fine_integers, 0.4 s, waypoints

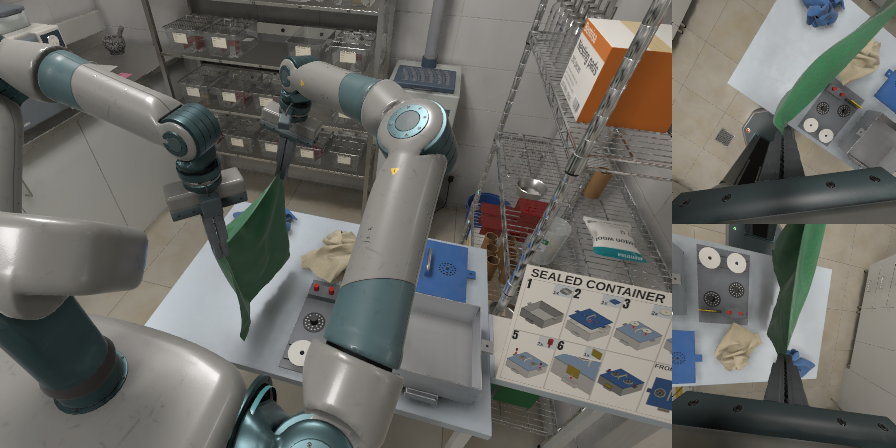R 672 48 365, 0 24 -97, 6 97 24, 2. L 389 64 364, 0 1 -100, 69 -73 0, 3. Base. Camera -52 -285 912, 71 19 -68, 27 -96 2
67244,4753,36491,-877,-31079,-3820,193,38902,6408,36425,-29138,-11604,-21,257,0,0,0

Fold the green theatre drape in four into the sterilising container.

67222,5161,36391,238,-31125,-4002,296,38699,4876,36351,-28954,-12247,16,326,1,-17,0
